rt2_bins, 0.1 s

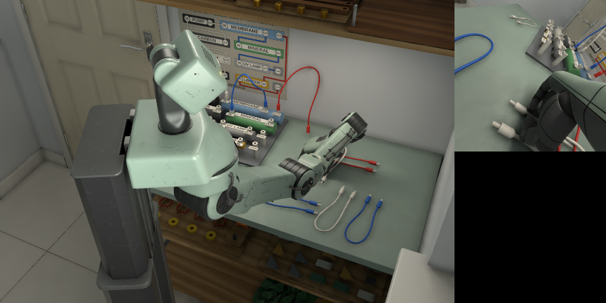R 443 547 4, 4 -3 -100, -82 56 -5, 7, tips 22 37 128, 24 74 130, 8 52 90, -13 48 80. Base. Camera 136 -785 1249, -1 76 -65, 100 -3 -4

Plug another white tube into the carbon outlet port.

0 128 128 128 128 128 128 242 128 129 129 128 128 128 128 128 128 128 128 128 128 128 128
